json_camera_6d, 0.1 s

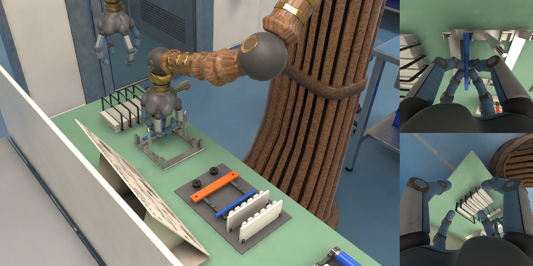R -301 -292 1575, 1 79 61, 63 47 -61, 99, tips 0 -59 179, 59 0 179, 0 59 179, -59 0 179. L -133 -10 1446, -5 74 67, 99 11 -4, 16, tips 0 19 177, 17 -1 176, 2 -16 176, -17 2 176. Base. Camera 928, 0 -79 -62
{"right": {"position": [-0.301, -0.292, 1.575], "rotation": [0.773, -0.394, 0.498, 0.635, 0.471, -0.612], "gripper": 0.099, "thumb": [0.000, -0.059, 0.179], "index": [0.059, 0.000, 0.179], "middle": [0.000, 0.059, 0.179], "ring": [-0.059, 0.000, 0.179]}, "left": {"position": [-0.133, -0.010, 1.446], "rotation": [0.108, -0.667, 0.738, 0.993, 0.113, -0.043], "gripper": 0.016, "thumb": [0.000, 0.019, 0.177], "index": [0.017, -0.001, 0.176], "middle": [0.002, -0.016, 0.176], "ring": [-0.017, 0.002, 0.176]}, "base": [0.000, 0.000, 0.000]}

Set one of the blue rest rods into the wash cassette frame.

{"right": {"position": [-0.301, -0.292, 1.575], "rotation": [0.773, -0.394, 0.498, 0.635, 0.472, -0.612], "gripper": 0.100, "thumb": [0.000, -0.060, 0.179], "index": [0.059, 0.000, 0.179], "middle": [0.000, 0.060, 0.179], "ring": [-0.060, 0.000, 0.179]}, "left": {"position": [-0.134, -0.006, 1.447], "rotation": [0.108, -0.667, 0.738, 0.992, 0.119, -0.038], "gripper": 0.001, "thumb": [0.001, 0.009, 0.171], "index": [0.004, 0.007, 0.169], "middle": [-0.005, -0.004, 0.169], "ring": [-0.004, -0.006, 0.168]}, "base": [0.000, 0.000, 0.000]}
